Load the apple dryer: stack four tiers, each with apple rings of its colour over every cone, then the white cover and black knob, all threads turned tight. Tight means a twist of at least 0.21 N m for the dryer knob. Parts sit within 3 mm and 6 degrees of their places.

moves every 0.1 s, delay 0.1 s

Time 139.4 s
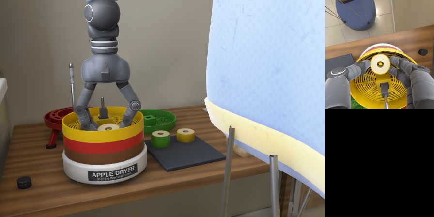C517 R466566431500600500401500489049t500464676i515536678m485535678e544436492

Rt500498500i500502500m500502500
hold
Ri500502500
hold
R500493499t500499500m500501500
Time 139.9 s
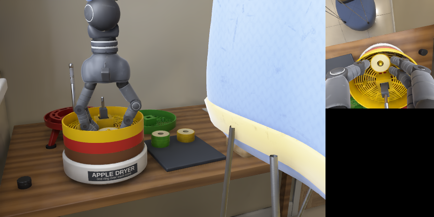C517 R466566431500600500401500489053t500462676i515538678m485537678e544436492

R500484499e503488500
R506474497e508482502
R517466495499501500500e518477506
R530467500499503500500
R541475511498506500500
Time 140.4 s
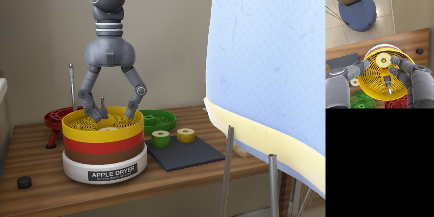C517 R471554430499600500401499490054t500461676i515538678m485537678e548429493

R546487523497507499500
R545496532497507499500e560501524
R542505537497508499500e560503521
R537511539498508499500
R533516541498507499500
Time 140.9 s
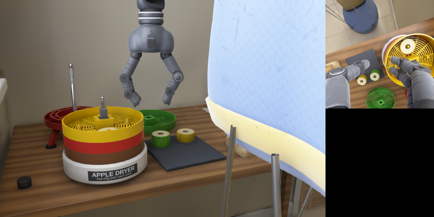C517 R494551445499600495400499503054t500461676i515538678m485537678e575426504

R530518542498507500500
R528521543498508500500e551519511
R525524543498508500500e545519508
R522526543498507500500e538518505
R520528543498507500500e535520504
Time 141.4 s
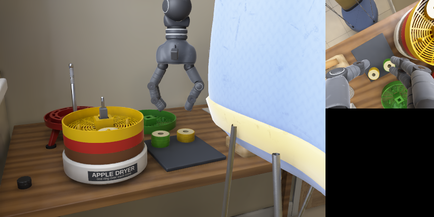C517 R509563468498600491401500516054t500461676i515538678m485537678e602434510

R517528541499507501500e532520503
R515527538499506501500
R511523530500504500500
R506516521500502500500
R502508510501501500500
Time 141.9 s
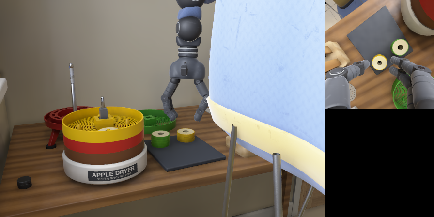C517 R517577488497599488403500526054t500461676i515538678m485537678e616444512

R501503503
hold
hold
hold
hold
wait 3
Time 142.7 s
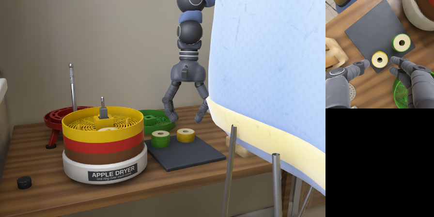C517 R518579490497599489404500527054t500461676i515538678m485537678e617445512

hold
R499498498
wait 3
R500505499t500495501i500504500m500505501
R501513498
R501518498499500501500t500496500i500504500m500504500
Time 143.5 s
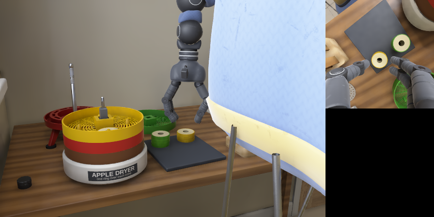C517 R517579490496599489404500527056t500460676i515539678m485538678e617446512

R500519498e499511500
R500517499
R499513499
R499507498
hold
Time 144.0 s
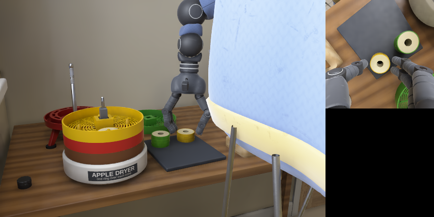C517 R518589490496599488404499527063t500456676i515542678m485542678e616451512

hold
Rt500504500i500496500m500496500
R500499499t500505500i500495500m500495500
Ri500495500m500495500
Rt500505500i500495500m500495500
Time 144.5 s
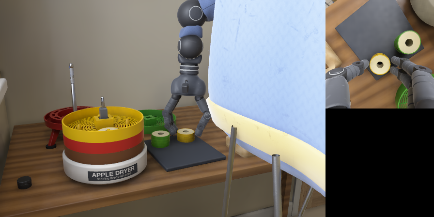C517 R518590490496599488404499527057t500460676i515539678m485539678e616452512

Rt500505500i500495500m500495500
Ri500495500m500495500
Rt500501500i500499500m500499500
Rt500504499i500497499m500497499
R500497499
R499488499t500505499m500496499
R498477498500499500500
R493464496501494500500
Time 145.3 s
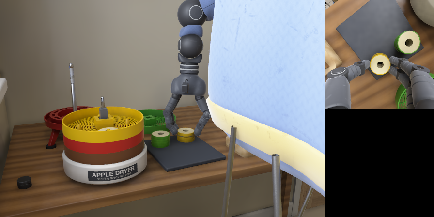C517 R518588490496599488404499527050t500463676i515535678m485535678e616451512

R487454493502489499500e488470499
R478451489502485499500e474465497
R470454485502483499500
R463460482502482499500
R458465480503482499500
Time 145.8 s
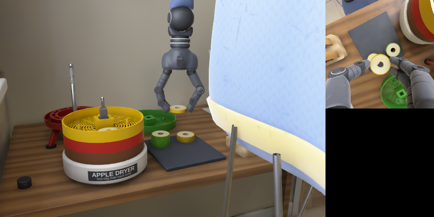C517 R509566486498600490400499506049t500463676i515535678m485535678e608436511

R454472478503482500500e451478491
R453478476502482500500e447482488
R450484476502482501500e448488487
R449490475502482501500e447492485
R449496475503482501500e446495483
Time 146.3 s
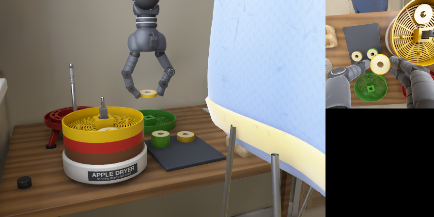C517 R485553475501600495404499473049t500463676i515535678m485535678e581425505

R449500475503482501500e446499481
R452505477502484502500e452505482
R458508479502487502500e460507484
R470508484501492502500e470507487
R480506490501496501500e481507492
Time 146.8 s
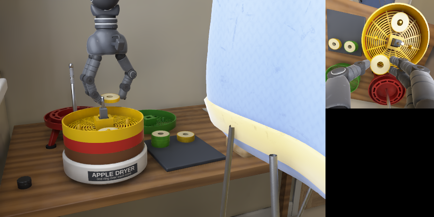C517 R460554464500600499416499446049t500463676i515535678m485535678e555424496

R491503495
hold
hold
hold
hold
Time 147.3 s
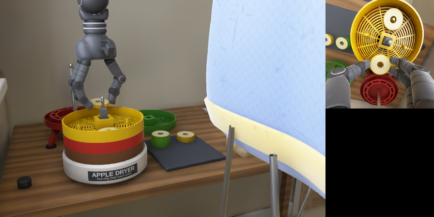C517 R455557461499600499418499443049t500463676i515535678m485535678e549426493

hold
hold
R499505498
R499511498
R499515498
R500514499
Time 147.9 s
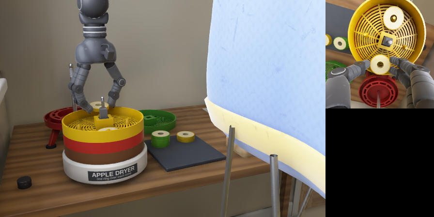C517 R454560461499600499418499443049t500463676i515535678m485535678e549428493

R500514499
R500511499
R500506499
hold
hold
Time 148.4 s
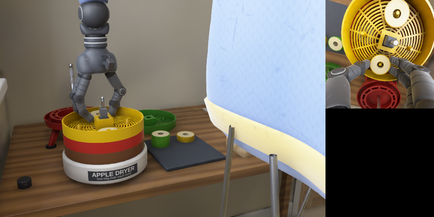C517 R455566461499600499418499443049t500463676i515535678m485535678e548432494

hold
R499499498
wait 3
Rt500502500i500499500m500498500
Rt500501500i500499500m500499500
Rt500498500i500502500m500502500
Rt500498500i500502500m500502500
Ri500502500
hold
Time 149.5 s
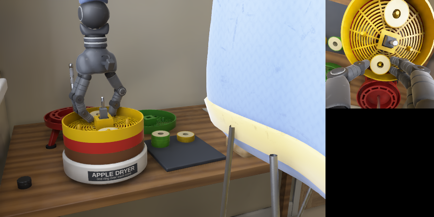C517 R455566461499600499418499443053t500461677i515536678m485537678e548432494

Ri500501500
R500498499
R500493499
R500483499e502488499
R503472502500498500500
R510462508500494499500
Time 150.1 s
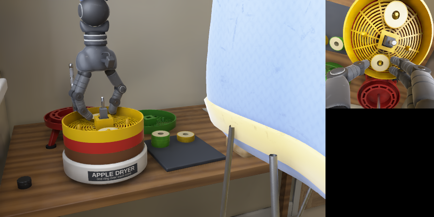C517 R455563461499600499418499443054t500461677i515538678m485537678e548430494

R520466516499489499500
R529478524498485498500e530479509
R536493527498482498500e531486510
R538502526498480498500e530491510
R539508523499480498500
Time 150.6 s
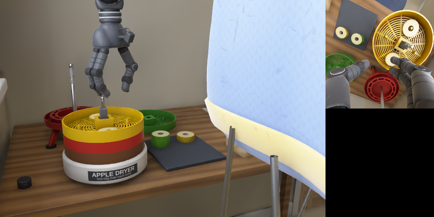C517 R466550471501600498432499427054t500461677i515538678m485537678e561418497

R539513521499480497500
R539517519499480497500
R539520517499480497500e522503508
R539522515499480498500e518503506
R538524513500480498500
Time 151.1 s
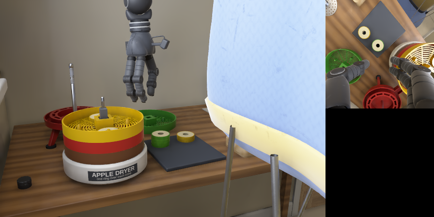C517 R487558482506600496463499407054t500461677i515538678m485537678e576417502

R538525510500481497500
R537527509500481497500
R535528507500481497500e517520509
R534529505500482498500e522528511
R529525503500486498500
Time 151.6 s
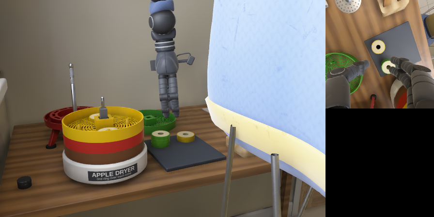C517 R507572488511599499498499400054t500461677i515538678m485537678e585422505

R521518502501493499500e514519506
R511509500501497500500e512517505
R505504498
hold
hold
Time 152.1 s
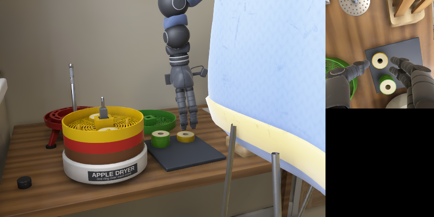C517 R517581490512599500512499401054t500461677i515538678m485537678e592431509

hold
hold
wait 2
R498505500t500495500i500505500m500505500
R497512500500500499500
R498517499
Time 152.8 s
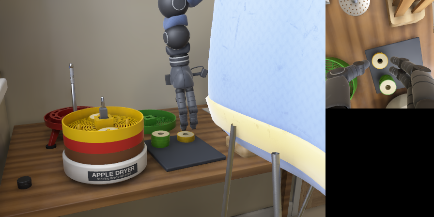C517 R517582490512599501512499401056t500460677i515538678m485538678e592431509

R499518499
R500516499
R500513498
R500507498
hold
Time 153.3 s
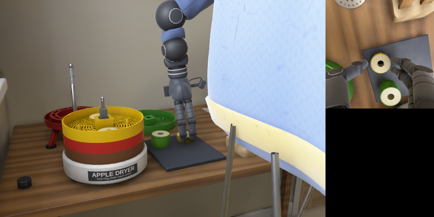C517 R517591490513599500511499401063t500456677i515542678m485542678e589438509

hold
hold
Rt500505500i500495500m500495500
hold
Rt500505500i500495500m500495500
Rt500505500i500495500m500495500
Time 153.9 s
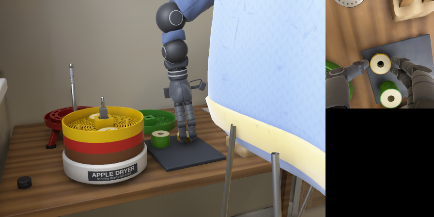C517 R517592490513599500512499401056t500460677i515539678m485538678e589439509

Rt500505500i500495500m500495500
Rt500505500i500495500m500495500
Rt500501500i500499500m500499500
Rt500504499i500497499m500498499
R500493499
R499483499t500506499i500496499m500496499
R497469497t500505499e506479499
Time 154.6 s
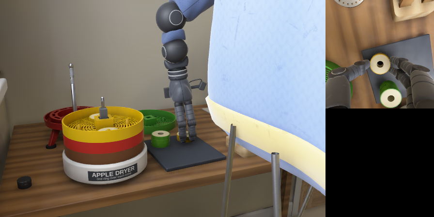C517 R517591490513599500512499401049t500463677i515535678m485535678e589438509

R494457493500500501500e506471497
R488450487500500502500e506468496
R481450481500500503500e499471494
R475454476
R469459472499500502500
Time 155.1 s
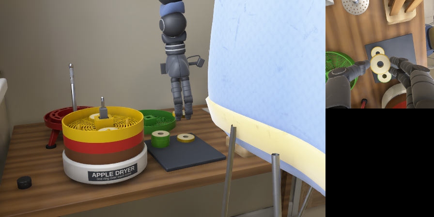C517 R512570486509600501512500401048t500464677i515535678m485535678e591424507

R465466468499500503500
R463474465499500503500e475491492
R461482463499500503500e467494490
R458489461500500503500e463500490
R459497462500500503500e462507490
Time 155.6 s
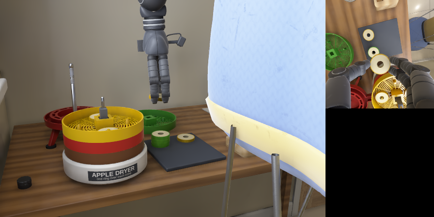C517 R494554469504600500512499401048t500464677i515535678m485535678e579415502

R462505465e464511491
R469508471499500502500e470513492
R478508479e478511494
R488505488
hold
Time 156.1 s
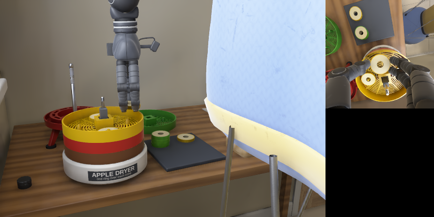C517 R476556453501600499511499401048t500464677i515535678m485535678e560419497

hold
R501499499500500501500
hold
hold
hold
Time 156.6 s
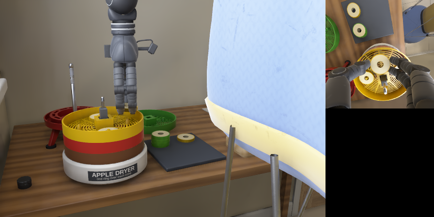C517 R475557452500600499511499401048t500464677i515535678m485535678e560420497

hold
R499505499
R499510499
R500514499
R500514499
R500513498
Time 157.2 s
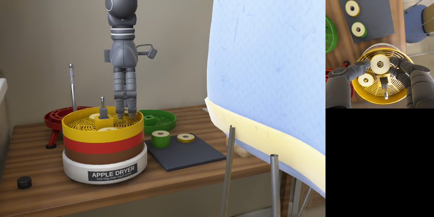C517 R475561452500600499511499401048t500464677i515535678m485535678e559423497

R499511498
R499506498
hold
hold
R500499499
hold
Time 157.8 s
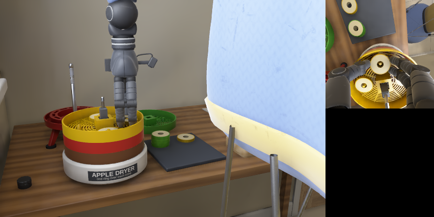C517 R475566452500600499511499401048t500464677i515535678m485535678e558427498

hold
hold
Rt500502500i500498500m500499500
Rt500501500i500499500m500499500
Rt500498500i500502500m500502500
Rt500497500i500503500m500503500
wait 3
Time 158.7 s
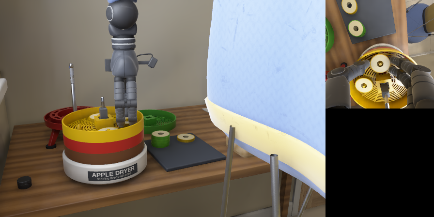C517 R475566452500600499511499401054t500461677i515538678m485537678e558427498

hold
R500493499
R500483498
R505474503501501500500e510481500
R514468511501502500500e521477503
R525473521500504500500e536480509
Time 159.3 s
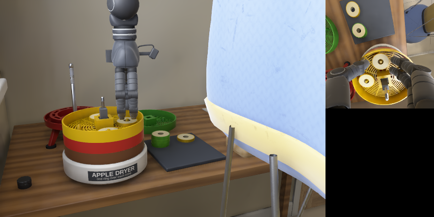C517 R476558454500600500511500401055t500461677i515538678m485538678e560422498

R535487530499505500500
R541502535500506499500
R541512535500507499500
R538519533500507499500e543513514
R536524532500506500500e540517512
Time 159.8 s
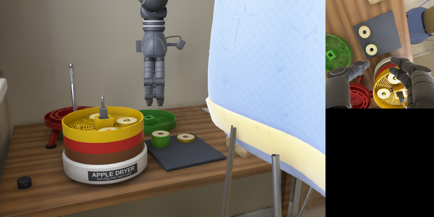C517 R495557470500600499500499400055t500461677i515538678m485538678e582419504

R534528530501506500500e535518510
R533533528501507500500
R530536525500507500500
R525536521500506500500
R519532515501504500500e513521504
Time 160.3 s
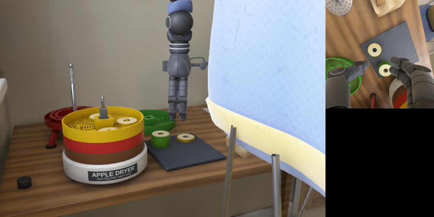C517 R513574486500600499488499401055t500461677i515538678m485538678e601429509

R511524508501502500500e505516502
R504514503
hold
hold
hold
